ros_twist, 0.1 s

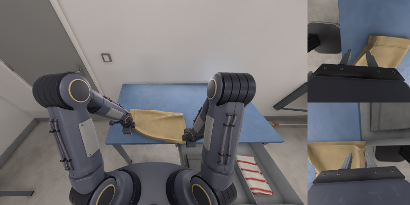R 331 -230 235, 21 0 -98, -98 0 -21, 41. L 394 163 272, 11 0 -99, 99 0 11, 45. Base. Camera 51 -1 960, 66 -1 -75, -1 -100 0

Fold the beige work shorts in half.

right_twist: {linear: {x: -0.013, y: -0.001, z: 0.001}, angular: {x: 0.00, y: 0.18, z: 0.00}}
right_gripper: {position: 0.041}
left_twist: {linear: {x: 0.000, y: 0.000, z: 0.000}, angular: {x: 0.00, y: 0.00, z: 0.00}}
left_gripper: {position: 0.045}
cmd_vel: {linear: {x: 0.000, y: 0.000}, angular: {z: 0.00}}
